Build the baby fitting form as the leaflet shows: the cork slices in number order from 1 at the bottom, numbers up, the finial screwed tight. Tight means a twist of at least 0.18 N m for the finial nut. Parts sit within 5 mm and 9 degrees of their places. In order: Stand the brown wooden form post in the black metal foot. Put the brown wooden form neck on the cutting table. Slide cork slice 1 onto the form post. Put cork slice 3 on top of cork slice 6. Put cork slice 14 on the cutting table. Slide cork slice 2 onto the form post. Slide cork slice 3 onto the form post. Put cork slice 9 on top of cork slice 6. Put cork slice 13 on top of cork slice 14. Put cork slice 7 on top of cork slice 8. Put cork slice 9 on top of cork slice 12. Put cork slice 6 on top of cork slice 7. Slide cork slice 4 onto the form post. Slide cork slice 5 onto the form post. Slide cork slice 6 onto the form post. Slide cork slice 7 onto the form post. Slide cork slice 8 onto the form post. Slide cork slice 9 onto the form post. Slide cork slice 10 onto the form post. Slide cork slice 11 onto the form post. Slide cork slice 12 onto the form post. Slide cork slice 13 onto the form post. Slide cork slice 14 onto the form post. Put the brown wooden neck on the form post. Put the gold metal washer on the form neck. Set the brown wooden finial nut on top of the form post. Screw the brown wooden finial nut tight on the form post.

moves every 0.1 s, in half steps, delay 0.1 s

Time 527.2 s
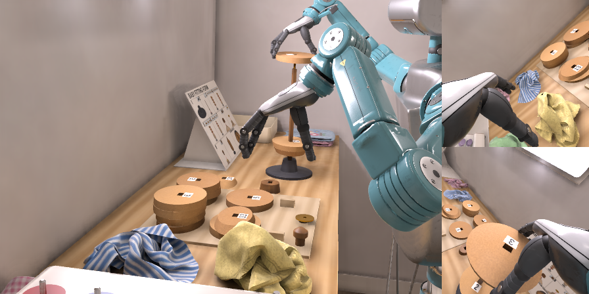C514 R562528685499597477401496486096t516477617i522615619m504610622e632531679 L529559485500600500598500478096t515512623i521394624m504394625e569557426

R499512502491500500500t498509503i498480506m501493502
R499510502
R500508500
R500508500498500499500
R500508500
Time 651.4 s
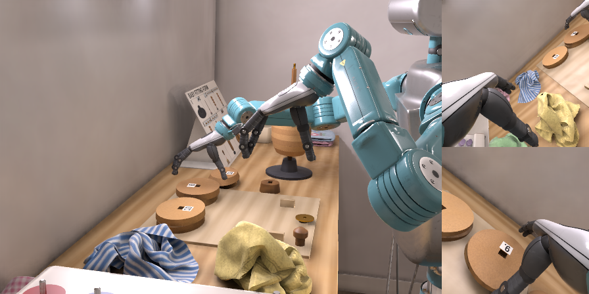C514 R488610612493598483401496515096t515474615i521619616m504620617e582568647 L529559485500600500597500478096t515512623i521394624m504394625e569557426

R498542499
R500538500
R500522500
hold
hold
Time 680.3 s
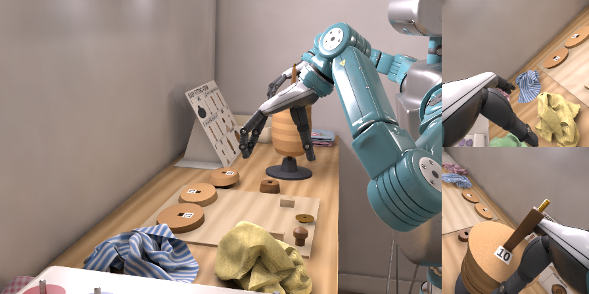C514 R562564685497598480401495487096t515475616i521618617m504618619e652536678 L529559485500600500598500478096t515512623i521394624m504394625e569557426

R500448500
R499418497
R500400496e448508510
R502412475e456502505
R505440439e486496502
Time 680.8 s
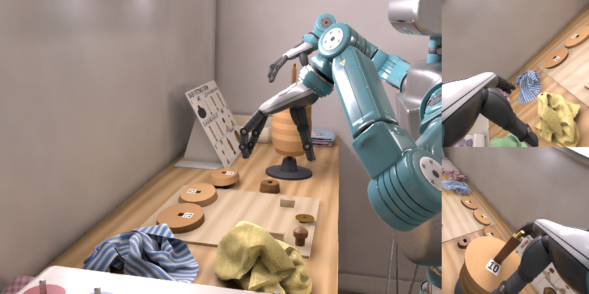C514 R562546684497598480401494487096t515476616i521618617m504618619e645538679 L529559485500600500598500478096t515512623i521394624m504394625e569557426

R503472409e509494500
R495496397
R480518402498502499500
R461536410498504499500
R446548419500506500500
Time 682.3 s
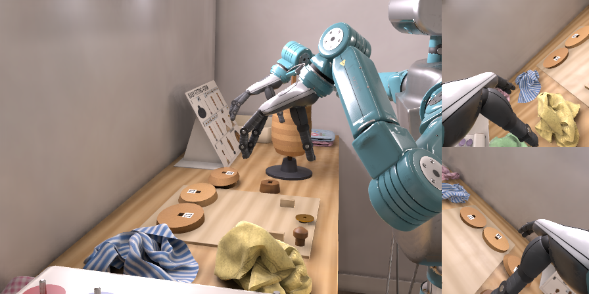C514 R527571621496598481400496502096t515476616i521618617m504618619e609550673 L529559485500600500598500478096t515512623i521394624m504394625e569557426

R438554429500508500500e428526455
R438554429500508500500
R439552429502508501500
R439552429502506501500
R439554429500506500500
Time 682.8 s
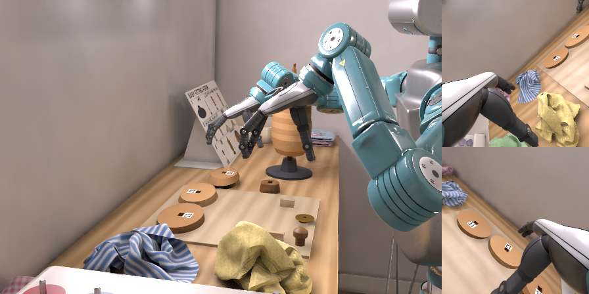C514 R511585602495598482400496508096t515476616i521618617m504618619e590558660 L529559485500600500598500478096t515512623i521394624m504394625e569557426

R438556429500508500500
R437554430501508503500
R439554431501508503500
R439554429500508500500e458510416
R438554429500508500500
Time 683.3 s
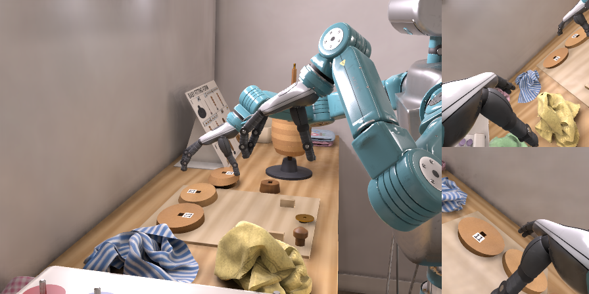C514 R494600583494598483401497515096t515476616i521618617m504618619e576565640 L529559485500600500598500478096t515512623i521394624m504394625e569557426

R437552430501506503500
R443550435501506503500
R450544445500506500500
R466530463500504500500e484488432
R483512484e492488473
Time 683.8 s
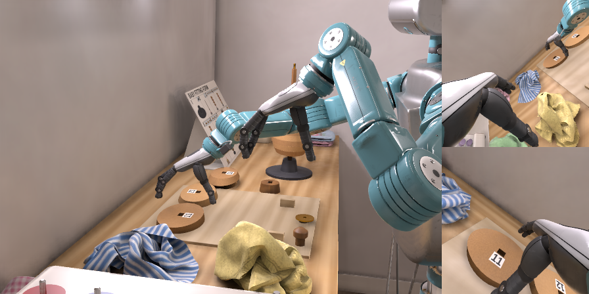C514 R480612565494598483402498520096t515476616i521618617m504618619e567565614 L529559485500600500598500478096t515512623i521394624m504394625e569557426

R494502499
hold
hold
hold
R501516503e500500500
R501534503e501502498
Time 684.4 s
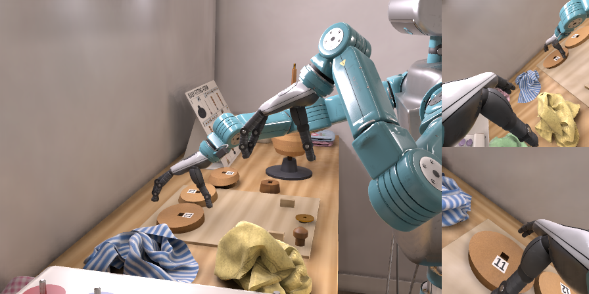C514 R478613565493598484402497520096t515476616i521618617m504618619e566564610 L529559485500600500598500478096t515512623i521394624m504394625e569557426

R500542500e500502496
R500538500e499500493
R500520500
R500506500
hold
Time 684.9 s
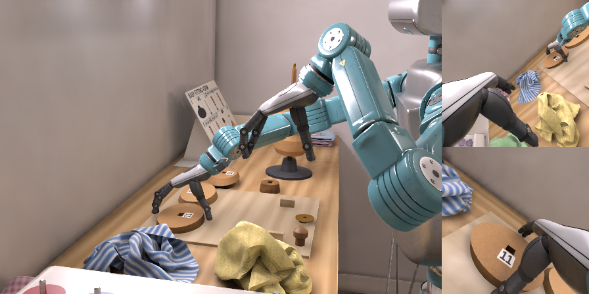C514 R479622565493598484402497520096t515476616i521618617m504618619e566564609 L529559485500600500598500478096t515512623i521394624m504394625e569557426

hold
Rt500502501i500497502m500496502
Rt500508505i500491506m500491506
Rt500512507i500487507m500487506
Ri500486506m500487504
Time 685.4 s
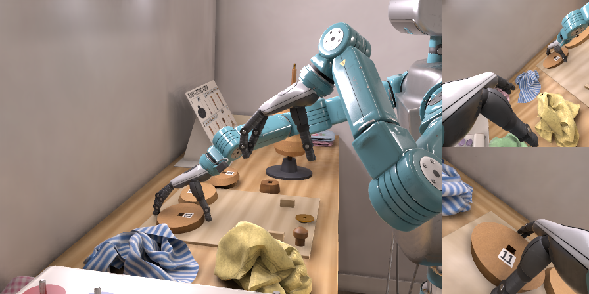C514 R479622565493598484402497520096t515479619i521613621m504613622e566564609 L529559485500600500598500478096t515512623i521394624m504394625e569557426

Rt500509504i500486504m500487502
Ri500497501m500499500
Rt500517505i500495502m500499500
Rt501525506i499491503m500498500
Ri499487504m500495501
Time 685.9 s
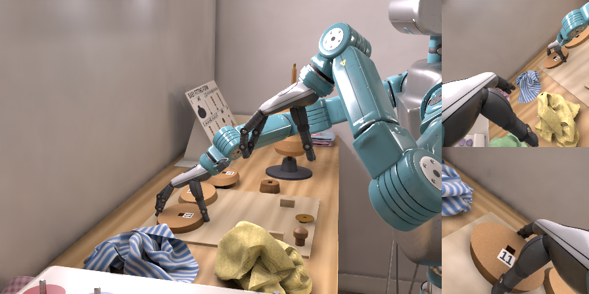C514 R479622565493598484402497520096t515484622i521609623m504608624e566564609 L529559485500600500598500478096t515512623i521394624m504394625e569557426

Rt500520504i499485504m500493501
hold
R499502502
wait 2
R499498502
R500494500
R500490500
R500486500
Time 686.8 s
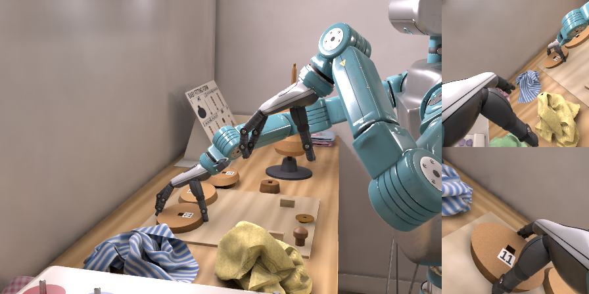C514 R479621565493598484402497520096t515485622i521608623m504608624e566564609 L529559485500600500598500478096t515512623i521394624m504394625e569557426

R500484500
R500484500
R500488500
R500490500
hold
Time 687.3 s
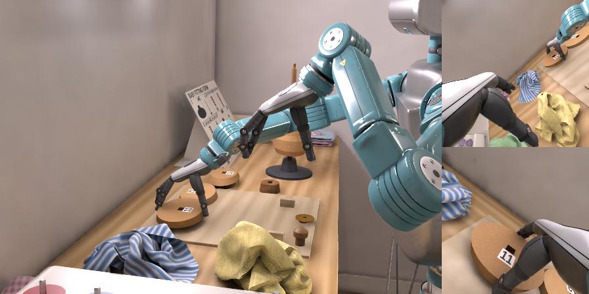C514 R479618565493598484402497520096t515485622i521608623m504608624e566563610 L529559485500600500598500478096t515512623i521394624m504394625e569557426

hold
hold
R501486498
R502470501
R507448510
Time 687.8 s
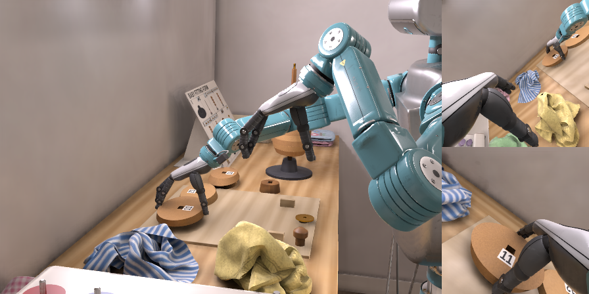C514 R479616565493598484402497520096t515485622i521608623m504608624e566562611 L529559485500600500598500478096t515512623i521394624m504394625e569557426

R517434525500498500500
R534430548500494500500e509470583
R545432566500492500500e521470601
R552434575500492500500e529472603
R554434576501492498500e536474597
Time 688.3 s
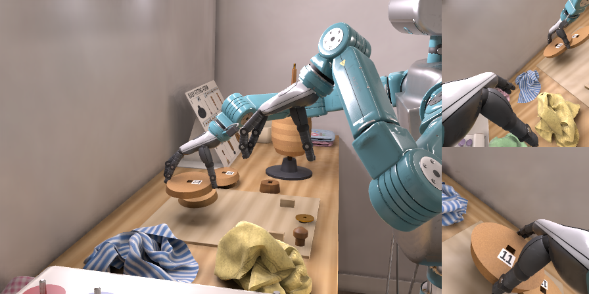C514 R485600574493598484402496517096t515485622i521608623m504608624e567556627 L529559485500600500597500478096t515512623i521394624m504394625e569557426

R556434577499492497500e541470590
R553434578499492497500
R553434578501492498500
R554434576501492498500
R554434576499492497500
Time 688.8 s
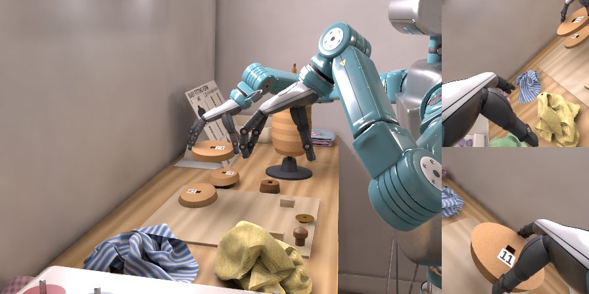C514 R499582594494598483401496510096t515485622i521608623m504608624e579548651 L529559485500600500597500478096t515512623i521394624m504394625e569557426

R554434576499492497500
R554434576501492498500
R554432576500492500500
R554432576500492500500e564470544
R553432578501494498500e564472539
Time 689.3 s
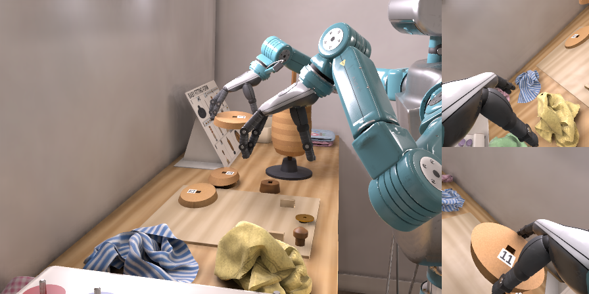C514 R514565614495598483400496503096t515486622i521608623m504608624e594542666 L529559485500600500597500478096t515512623i521394624m504394625e569557426

R553434578499494497500e559472530
R552434575499492497500t500519504m501493502
R554432576500492500500
R554436576500492500500
R552434575500492500500
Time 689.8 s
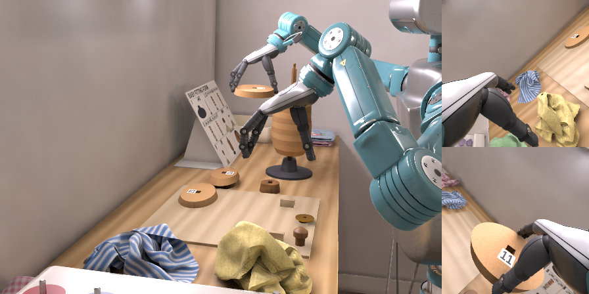C514 R528547635497598483400496496096t515485622i521608623m504608624e611535674 L529559485500600500597500478096t515512623i521394624m504394625e570556425

R552434575501492498500
R554434576501494498500
R556440577501494498500
R558452582500494500500
R560466586500496500500
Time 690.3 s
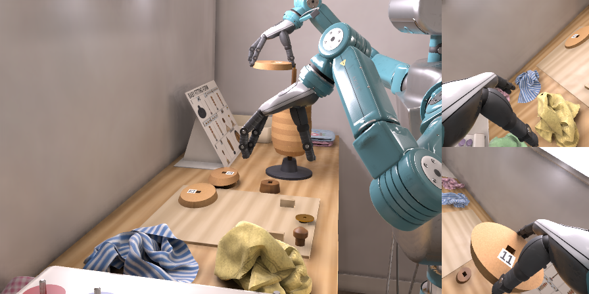C514 R543530655498598482401496489096t515485622i521608623m505608625e620531677 L529559485500600500598500478096t515512623i521394624m504394625e570556425

R563482589
R563496589501500498500
R557502580
R545504566
R525502537
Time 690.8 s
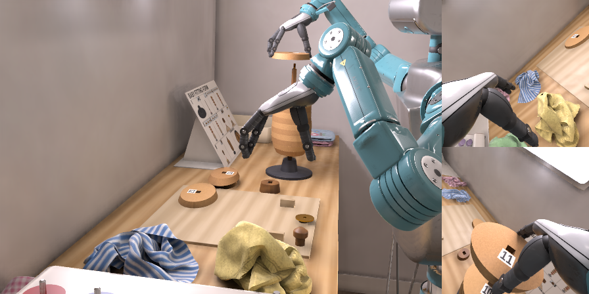C514 R559525678498598482401496487096t515485622i521608623m505608625e630531679 L529559485500600500598500478096t515512623i521394624m504394625e570556425

R510500513
R500500500
hold
hold
Rt501519504m500493501
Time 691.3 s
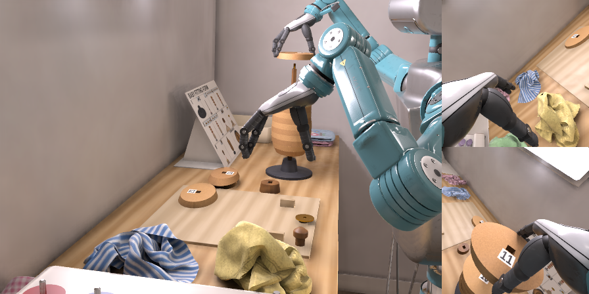C514 R562526683499598482401496487096t515485622i521608623m505608625e631531679 L529559485500600500598500478096t515512623i521394624m504394625e570556425

R500506500
R498518499504500502500
R498528499
R500530500
R500528500
R500526500
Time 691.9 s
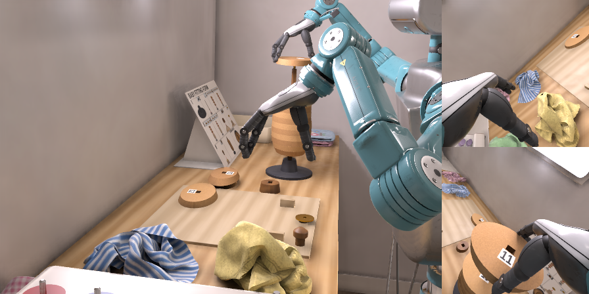C514 R562531683498599484401496487096t515485622i521608623m504608625e635533679 L529559485500600500598500478096t515512623i521394624m504394625e570556425

R500528500
R502534501
R500550500
R500570500
R499580502
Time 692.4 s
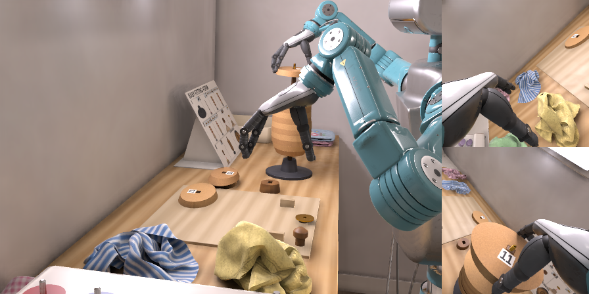C514 R562540683498599484401496487096t515485622i521608623m504608625e641536679 L529559485500600500598500478096t515512623i521394624m504394625e570556425

R502578501
R502562501
R500542500
R500522500
R500510500
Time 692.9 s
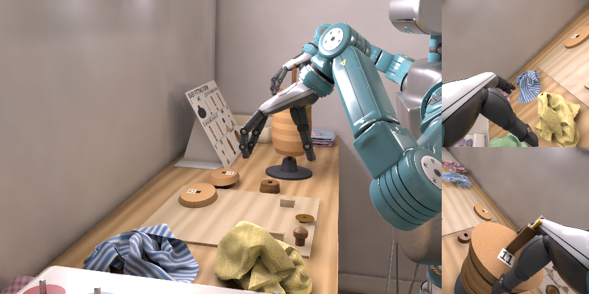C514 R562558683498599484401496487096t516485622i521608623m504608625e651537678 L529559485500600500598500478096t515512623i521394624m504394625e570556425

hold
hold
Rt498518504
R500500500500500500500
hold
hold
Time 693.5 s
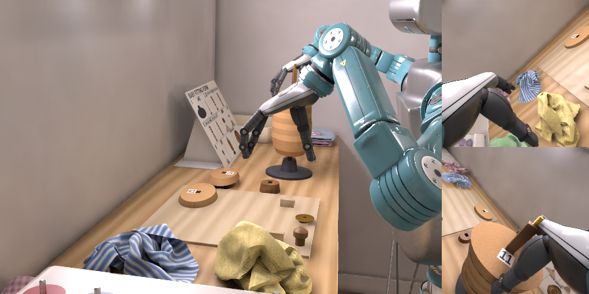C514 R562558683498599483401496487096t516485622i522607623m505607625e651537678 L529559485500600500598500478096t515512623i521394624m504394625e570556425

hold
R500500500500500500500
hold
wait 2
Rt499513504i499491503m500496501
R499504502502500501500t500504501i500497501m500499500
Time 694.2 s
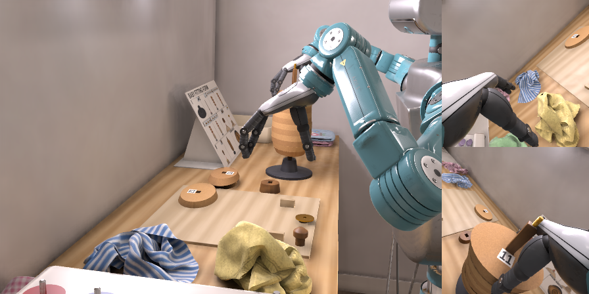C514 R562558683498598482401496487096t516485622i522607623m505607625e651537678 L529559485500600500598500478096t515512623i521394624m504394625e570556425

R499506502504500502500t500499500i500501500m500501500
Rt500499500i500501499m500502499
Rt500499500i500502499m500503499
Rt500499500i500502498m500503498
Rt499497498i500508495m500506496
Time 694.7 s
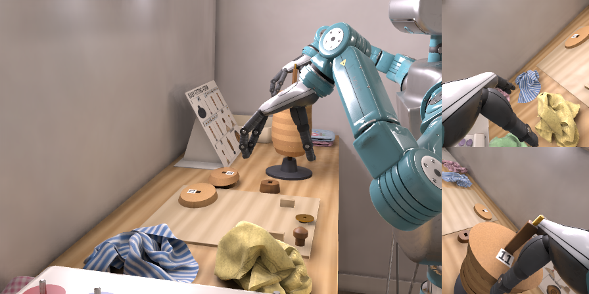C514 R562559683497599484401495487096t516481621i522609623m505609624e651536678 L529559485500600500598500478096t515512623i521394624m504394625e570556425

Rt498489493i499510492m500510493
Rt499492493i499515487m500507495
Rt499497497i500508492m500503498
Rt500503501i500502499m500499501
Rt501504502i500496504
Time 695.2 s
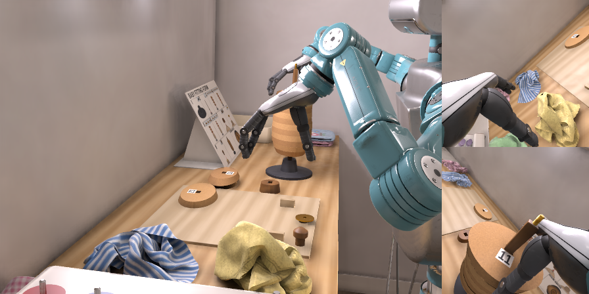C514 R562559683497599484401495487096t515472614i521621613m505618618e651536678 L529559485500600500598500478096t515512623i521394624m504394625e570556425

Rt500503502i500495505
Rt501501501
hold
Rt500501500
Rt499500500
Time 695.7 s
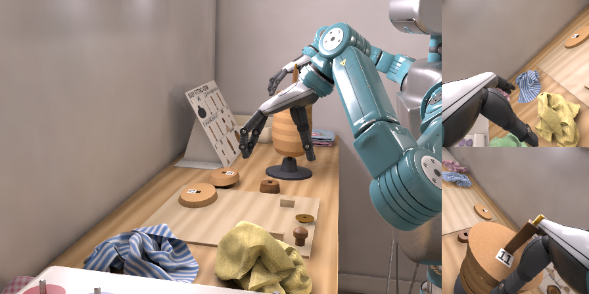C514 R562559683497599484401495487096t516477617i521617618m505617619e651536678 L529559485500600500598500478096t515512623i521394624m504394625e570556425

R500498500
R500490500
R500462500
R500432496
R501416483
R503420464
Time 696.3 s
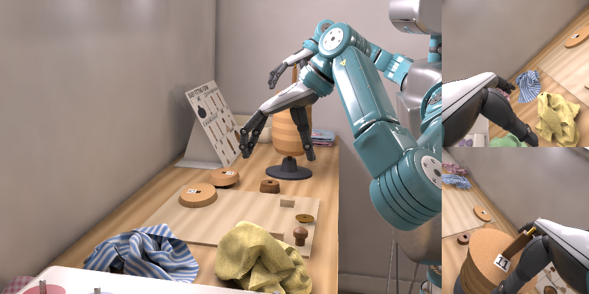C514 R562551683497599484401495487096t515477617i521617618m505617619e648536679 L529559485500600500598500478096t515512623i521394624m504394625e570556425

R506448433
R501484409
R486516404498502499500
R466536413496504498500
R448552431496506498500
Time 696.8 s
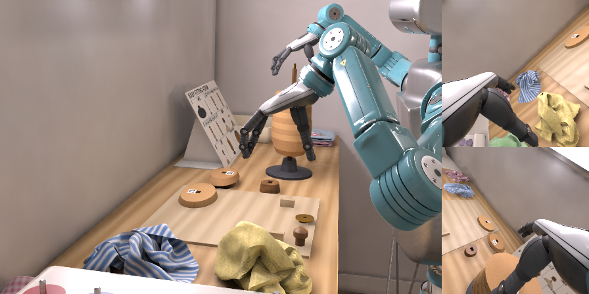C514 R562541665497599484401496488096t515477617i521617618m505617619e645536679 L529559485500600500598500478096t515512623i521394624m504394625e570556425

R435562445496508500500
R430566450496508500500
R432566452496508500500
R432566452497508501500e443516496
R432566452497508501500
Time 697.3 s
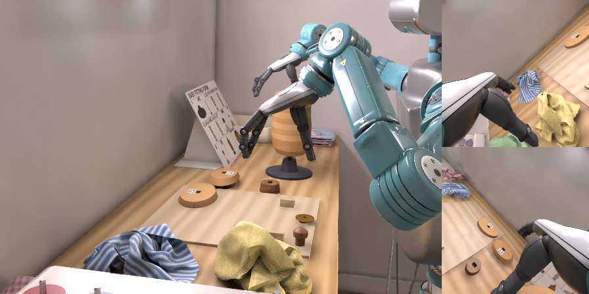C514 R545557649498598481400497495096t515477617i521617618m505617619e634540679 L529559485500600500598500478096t515512623i521394624m504394625e570556425

R431564454497508501500
R431566454496508498500
R431566454496508498500
R431566454497508501500
R431568454497508501500
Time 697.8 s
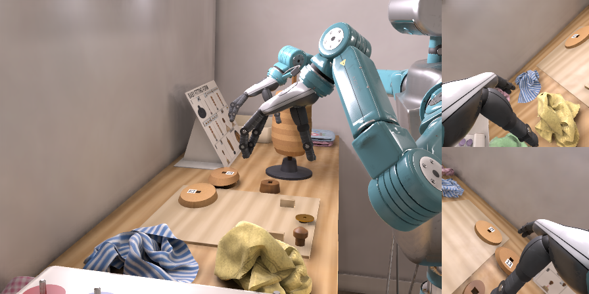C514 R527575636498598478400498502096t515477617i521617618m505617619e616547676 L529559485500600500598500478096t515512623i521394624m504394625e569557426

R431568454497508501500
R431566454497508501500
R431566454498508499500
R431566454498508499500
R430588456497508497500
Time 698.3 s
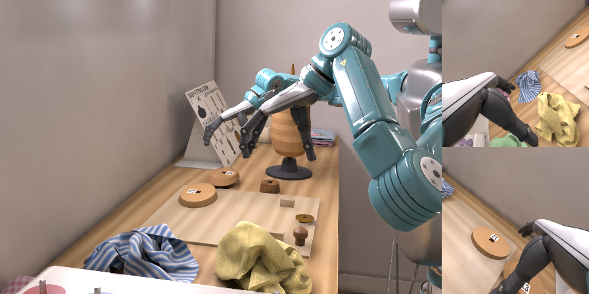C514 R508590623495597476401497510096t515477617i521617618m505617619e599555667 L529559484500600500598500478096t515512623i521394624m504394625e569557426

R490504509498500499500 L493500510
R493506506498500499500
hold
hold
hold
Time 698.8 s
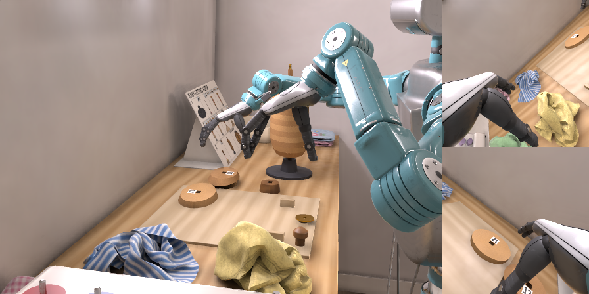C514 R507590623494597476401496510096t515477617i521617618m505617619e598556666 L529559484500600500598500478096t515512623i521394624m504394625e569557426

R499502502500500500500
R503498499
R506494496
R509494495
L497500501
hold
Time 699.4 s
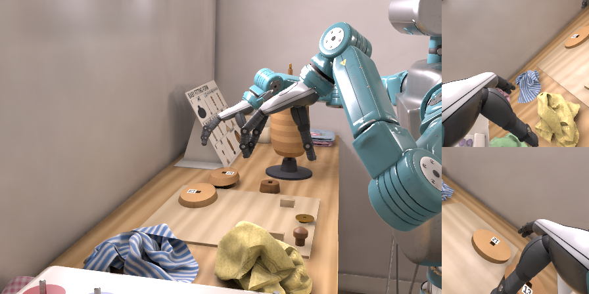C514 R508589622494597476401496510096t515477617i521617618m505617619e598555667 L529559485500600500598500478096t515512623i521394624m504394625e569557426

hold
hold
R500498500 L500498500
R500488500e501502494 L500490500e506484496
R500474500e502498490 L502476501e512466492
R503462499e504486486 L503462499e515452491
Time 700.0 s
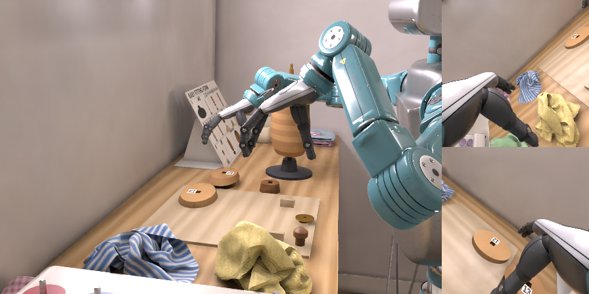C514 R508587622494597476401496510096t515477617i521617618m505617619e599555667 L529558485500600500597500478096t515512623i521394624m504394625e569555426

R503452499e505478485 L503452499499500502500e511448496
R500444500502500501500e503470484 L500444500e505446502
R500448500e503468484 L500448500e505450502
R499456502e504466486 L500456500e509454500
R500460500e503466488 L499460502e509458500
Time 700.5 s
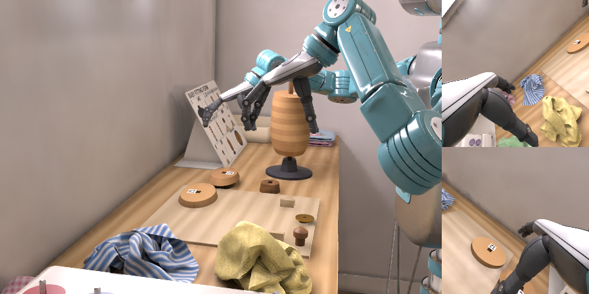C514 R509574622494597476401496510096t515477617i521617618m505617619e599549662 L529545485499600500598501478096t515512623i521394624m504394625e571542425

R500462500e503468488 L499460502e506458501
R498460499e503468488 L500458500e506460501
R500460500e503468488 L500460500e506460501
R500462500e503468488 L500462500e506460501
R498464499e503470488 L500464500e508462501
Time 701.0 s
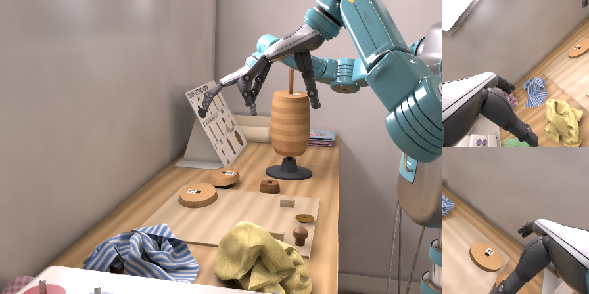C514 R509563622494597476401496510096t515477617i521617618m505617619e600540659 L529534485500600500598500478096t515512623i521394624m504394625e573530425

R500466500e503470488 L498464499e506462501
R500464500e503470488 L497464501e506462501
R500464500e502472486 L497464501e506460501
R499470502e503474484 L499470502501500498500e510462498
R498482499e502486486 L500482500e510472498
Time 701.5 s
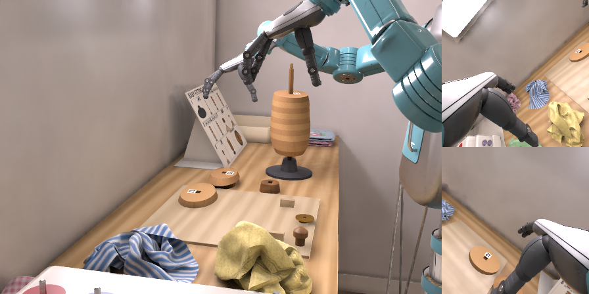C514 R509553622494597476401496510096t515477617i521617618m505617619e600531656 L529524485499600500598500478096t515512623i521394624m504394625e574520426

R498496499498500499500e500500489
L498500499
hold
hold
hold
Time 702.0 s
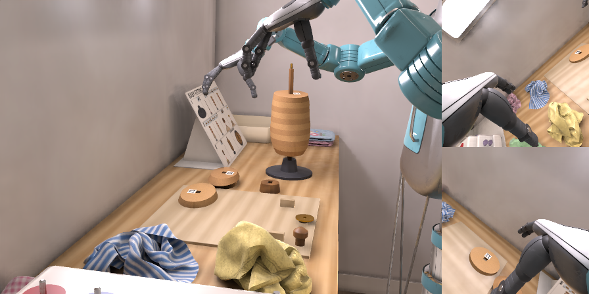C514 R508551622494597476401497510096t515477617i521617618m505617619e601530653 L529522485500600500598500478096t515512623i521394624m504394625e576516425

R501498503
R504500506500502500500 B500501502
R506500511 B501502504
R510500517500502500500 B501503506
R514500524500504500500 B501504508
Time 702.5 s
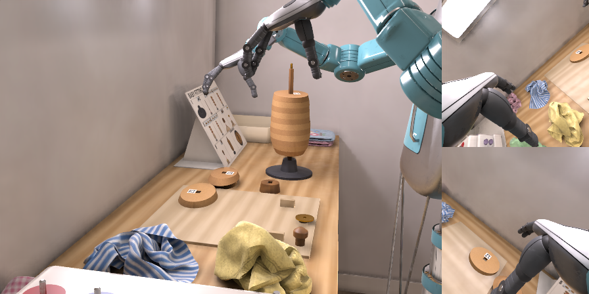C514 R509551622494597476401496510096t515477617i521617618m505617619e601530653 L529521484500600500598500478096t515512623i521394624m504394625e576516425

R519500532500506500500 B501505511
R523498537500506500500 B501506513
R527498543500506500500 L500500500 B502508515
R529500548500506500500 B502509516
R529500552500506500500 B502509518
